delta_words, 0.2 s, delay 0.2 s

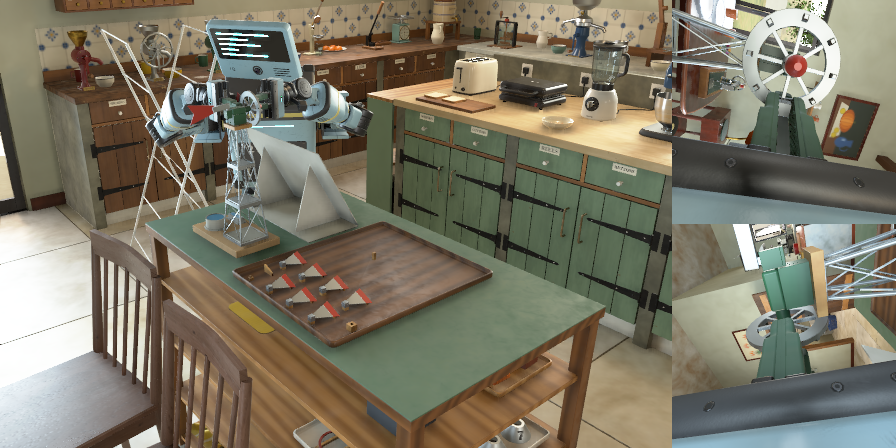R -275 414 1783, 65 0 -76, 0 100 0, 0. L -242 414 1806, -57 0 -82, 0 -100 0, 12. Base. Camera 1692, 0 40 92, 100 1 0

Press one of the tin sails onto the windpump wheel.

R right 1 away 1 tipaway 0 L right 1 down 1 away 2 close 12 B500500500
